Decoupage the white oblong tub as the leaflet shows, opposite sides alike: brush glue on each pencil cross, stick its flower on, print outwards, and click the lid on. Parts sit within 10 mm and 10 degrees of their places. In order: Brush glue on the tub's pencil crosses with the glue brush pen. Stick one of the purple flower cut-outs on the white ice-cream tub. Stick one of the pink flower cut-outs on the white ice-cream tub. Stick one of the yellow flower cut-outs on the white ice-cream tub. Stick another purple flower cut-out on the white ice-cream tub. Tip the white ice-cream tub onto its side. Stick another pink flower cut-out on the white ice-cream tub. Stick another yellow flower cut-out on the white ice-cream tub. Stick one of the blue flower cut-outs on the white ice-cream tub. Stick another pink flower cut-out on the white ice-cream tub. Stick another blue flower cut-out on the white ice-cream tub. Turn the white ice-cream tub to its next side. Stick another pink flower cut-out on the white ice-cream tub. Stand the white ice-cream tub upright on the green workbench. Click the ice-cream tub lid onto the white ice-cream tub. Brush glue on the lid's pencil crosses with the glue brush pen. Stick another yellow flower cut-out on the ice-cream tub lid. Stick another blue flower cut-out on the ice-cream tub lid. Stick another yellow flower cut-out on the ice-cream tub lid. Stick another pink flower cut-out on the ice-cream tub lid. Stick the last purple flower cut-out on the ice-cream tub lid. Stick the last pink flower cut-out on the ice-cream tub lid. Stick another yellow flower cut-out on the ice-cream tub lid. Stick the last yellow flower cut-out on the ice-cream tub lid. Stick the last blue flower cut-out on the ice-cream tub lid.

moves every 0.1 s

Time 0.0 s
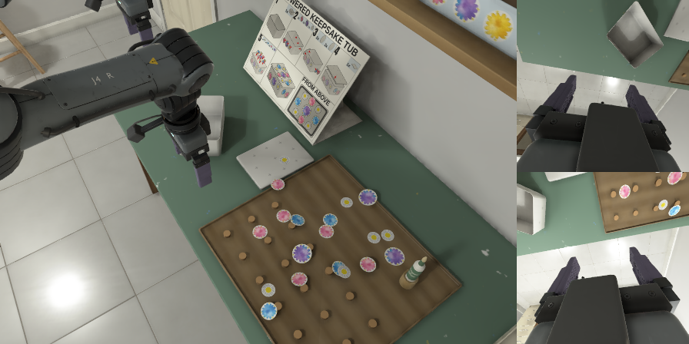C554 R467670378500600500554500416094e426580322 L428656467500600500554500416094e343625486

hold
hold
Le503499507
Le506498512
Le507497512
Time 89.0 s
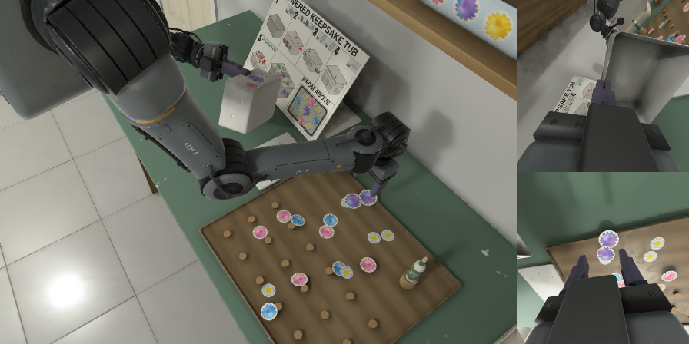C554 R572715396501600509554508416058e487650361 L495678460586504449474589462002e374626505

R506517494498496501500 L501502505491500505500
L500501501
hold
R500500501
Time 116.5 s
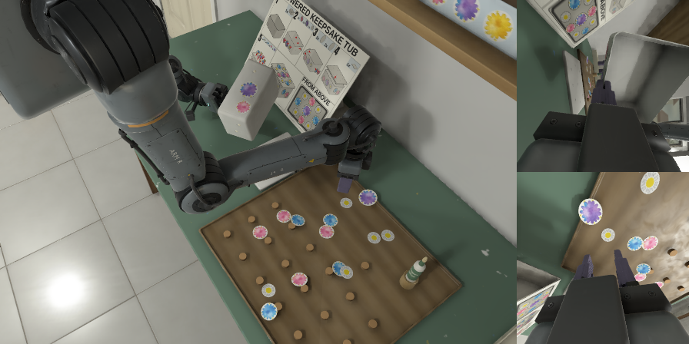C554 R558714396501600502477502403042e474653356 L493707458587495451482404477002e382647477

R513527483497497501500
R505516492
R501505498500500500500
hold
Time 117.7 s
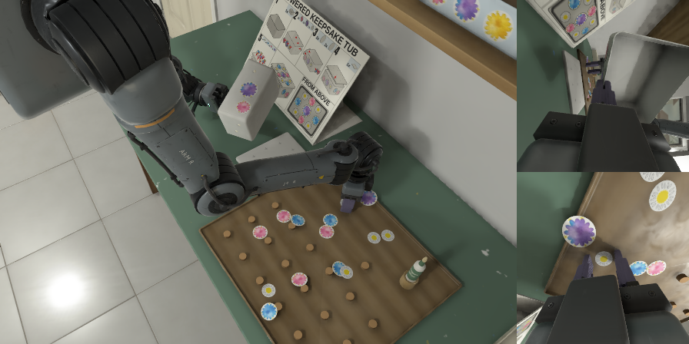C554 R560730393500600500478500402042e482652355 L493707458587495451482404477002e382647477

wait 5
R499502500500500500486
hold
hold
hold
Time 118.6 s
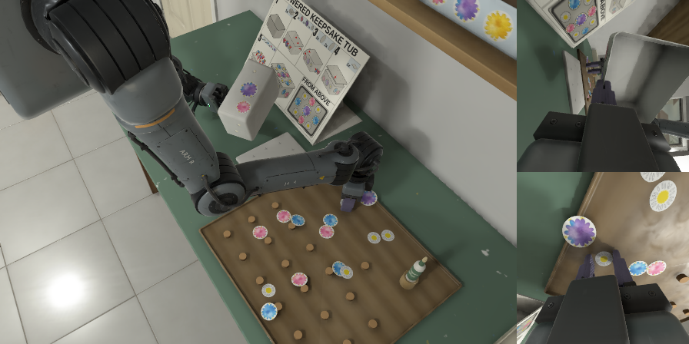C554 R560730393500600500478500402031e482652355 L493707458587495451482404477002e382647477

hold
hold
hold
R499502500
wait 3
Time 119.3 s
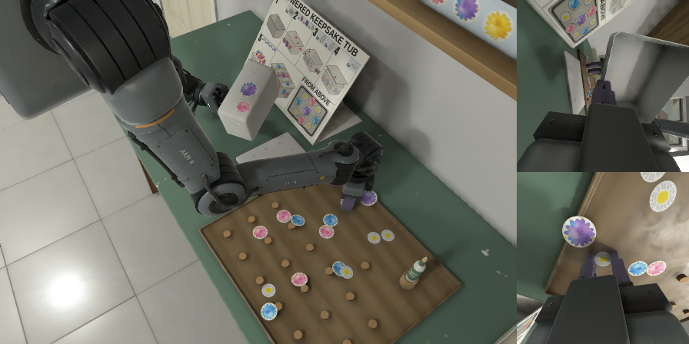C554 R560730393500600500478500402031e482652355 L493707458587495451482404477002e382647477

hold
hold
hold
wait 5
R499493500
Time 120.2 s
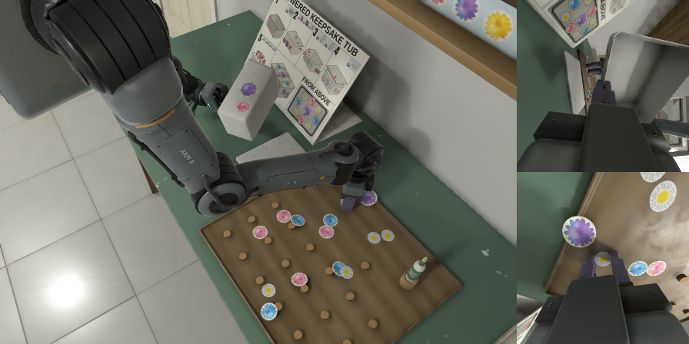C554 R560730393500600500478500402031e482652355 L493707458587495451482404477002e382647477

R498482501
R493471505502504499500
R485464511504510498500
R474462520507516497500
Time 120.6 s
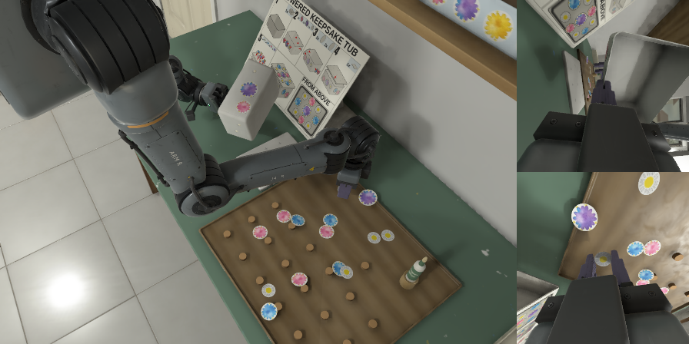C554 R556716396503600505468505405031e474653355 L493707458587495451482404477002e382647477

R467461526510521496500
R464462529510522496500
R465462531510522496500
R466463533509520497500
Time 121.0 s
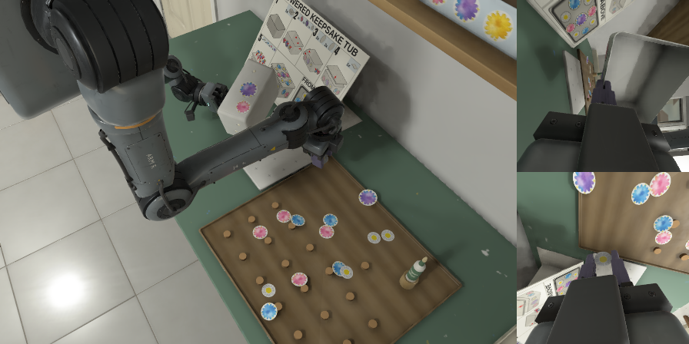C554 R540699409514598517440522423031e457654354 L493707458587495451482404477002e382647477

R466464535507517499500
R465466536505514502500
R465467537505512504500
R465467538504511505500
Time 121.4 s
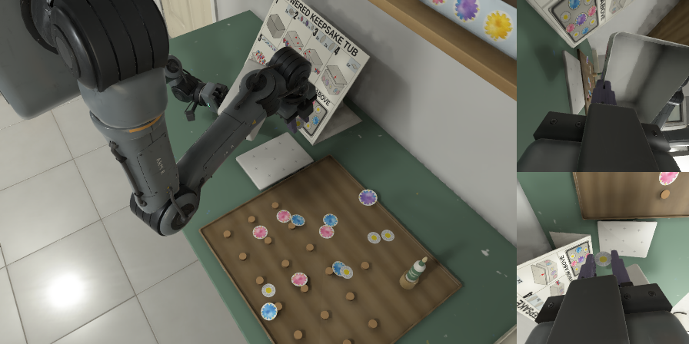C554 R524684425515596522425525439031e460654346 L493707458587495451482404477002e382647477

R466468539503510505500e520500510
R467468539503509505500e519499517
R466468540504509505500
R466469540504509505500
